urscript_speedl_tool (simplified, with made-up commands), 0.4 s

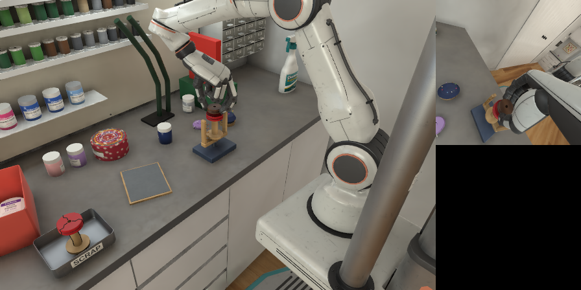R -10 502 937, 0 100 2, 98 1 -20, 38, tips 23 37 176, 34 96 178, 8 96 177, -15 61 80, -31 60 72. Base. Camera 687, 0 58 82, 100 0 0

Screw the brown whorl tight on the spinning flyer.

speedl(in_tool([0.000, 0.001, 0.001, 0.00, 0.01, 1.84]), a=5)
rq_move(212)
set_thumb([-0.003, -0.001, 0.000])
set_index([0.000, 0.000, 0.000])
set_middle([0.000, 0.000, 0.000])
set_ring([0.000, 0.000, 0.000])
set_little([0.000, 0.000, 0.000])
set_base([0.000, 0.000, 0.000])
